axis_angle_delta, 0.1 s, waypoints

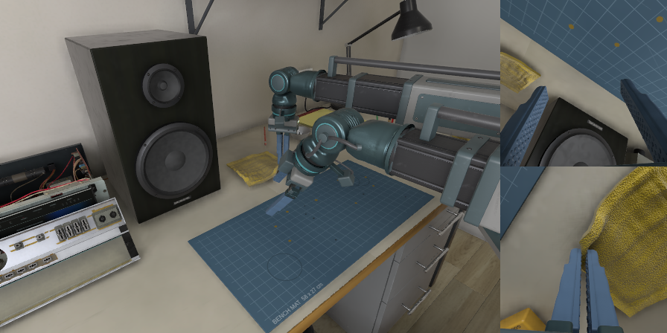R 545 -424 38, 0 1 -100, 99 -12 0, 5. L 536 -185 83, 47 -34 -82, 5 93 -36, 80. Camera 469 366 471, 19 -85 -50, -98 -20 -3

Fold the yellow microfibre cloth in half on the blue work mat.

right position: -0.3 0.0 0.1; rotation: 0.87 -0.49 0.00 4.5; gripper: 0.6
left position: 1.7 -4.0 -0.9; rotation: 0.64 0.75 0.13 0.6
